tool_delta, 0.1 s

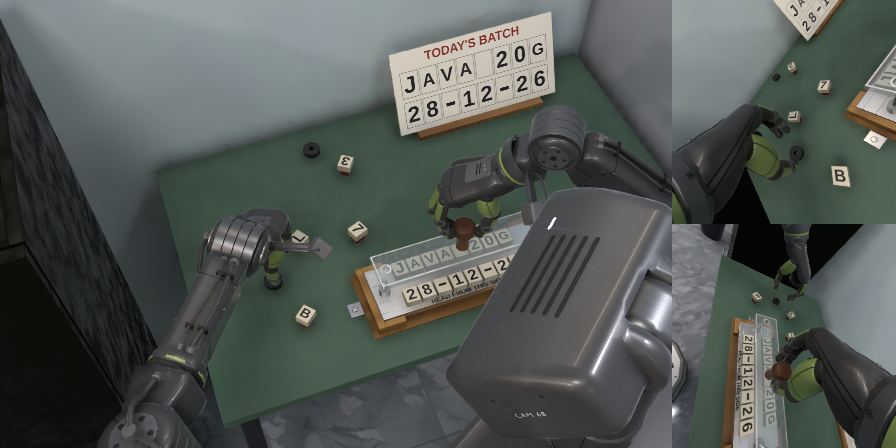R 136 997 702, 2 100 0, -98 2 19, 27, tips 15 24 124, 24 65 125, 6 67 125, -10 43 56, -22 41 51. L -141 1057 693, 0 100 1, -8 1 -100, 42, tips 15 -18 125, 24 -75 125, 6 -75 126, -9 -41 66, -21 -39 59. Base. Camera 1130, -4 81 58, 100 5 0

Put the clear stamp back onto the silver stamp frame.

R505502504499500500485t501511497i499496499m500494498r500499500l501499501 L491500523500498502500t500500500i500500500m500500500r500500500l501500500 B500500500
